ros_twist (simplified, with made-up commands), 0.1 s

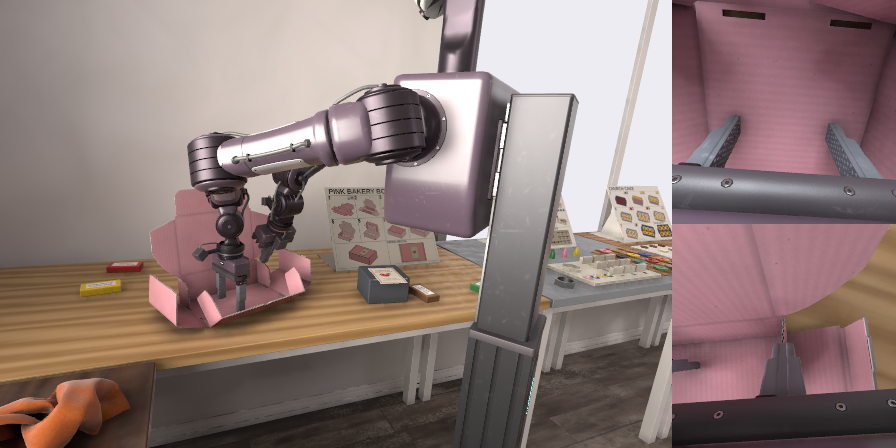R 557 -15 890, 49 -10 -87, -19 -98 0, 0. L 535 130 815, 0 0 -100, 98 -19 0, 85. Base. Camera -202 769 1261, 53 -81 -23, -83 -56 6

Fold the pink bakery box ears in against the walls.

right_twist: {linear: {x: -0.038, y: 0.004, z: -0.035}, angular: {x: -0.04, y: -0.11, z: 0.00}}
right_gripper: {position: 0.000}
left_twist: {linear: {x: 0.000, y: 0.000, z: 0.000}, angular: {x: 0.00, y: 0.00, z: 0.00}}
left_gripper: {position: 0.085}
cmd_vel: {linear: {x: 0.000, y: 0.000}, angular: {z: 0.00}}
